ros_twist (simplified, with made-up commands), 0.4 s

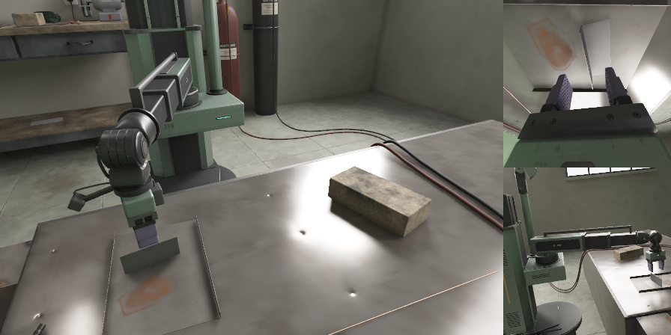R 665 -202 559, 1 0 -100, -99 -10 -1, 56. Camera 1192 -172 960, -82 32 -48, 38 92 -3

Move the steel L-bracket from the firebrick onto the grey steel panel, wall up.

twist: {linear: {x: 0.000, y: 0.000, z: -0.100}, angular: {x: 0.00, y: 0.00, z: 0.00}}
gripper: {position: 0.056}
